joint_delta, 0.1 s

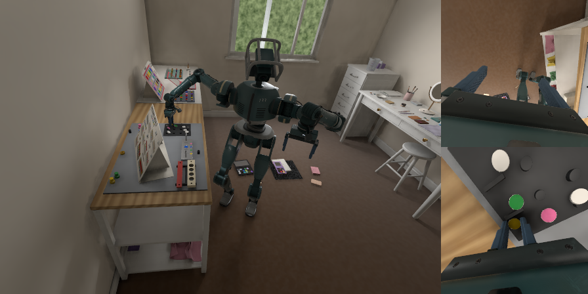R joints 79 126 -103 107 -90 67 -122, 137 -602 27, 0 1 -100, 98 20 0, 25. L joints 109 52 -81 83 100 -115 34, 478 327 318, 0 0 -100, 0 -100 0, 110. Torso joints 329. Base. Camera 1379 285 906, -76 -28 -59, -40 92 7

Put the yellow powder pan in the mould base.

R516506506504495522501496 L498502500503500502500500 T502 B500500500
